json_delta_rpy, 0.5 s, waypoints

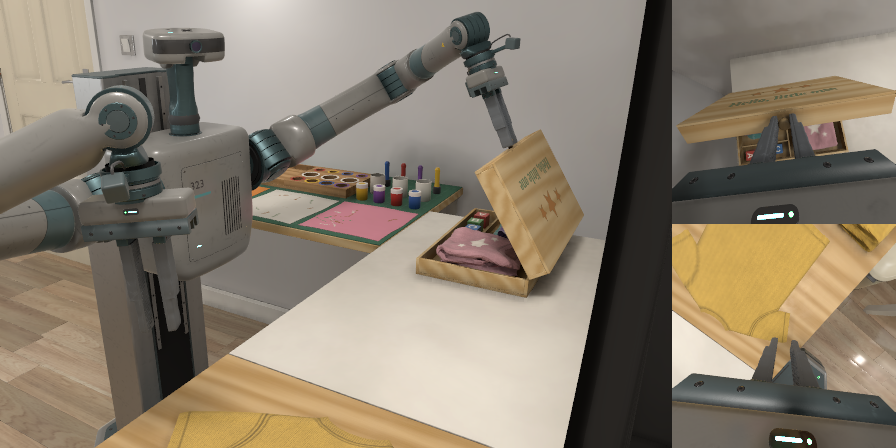R 434 -444 182, 9 0 -100, -86 -50 -8, 24. L 626 428 278, 42 0 -91, 0 -100 0, 21. Base. Camera 980 -897 549, -49 80 -33, 85 52 -1

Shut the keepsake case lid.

{"right": {"position": {"x": -0.5, "y": 0.0, "z": 0.2}}, "left": {"position": {"x": -44.5, "y": 0.2, "z": -25.2}, "rotation": {"roll": -0.2, "pitch": 0.6, "yaw": 0.1}, "grip": 0.12}}
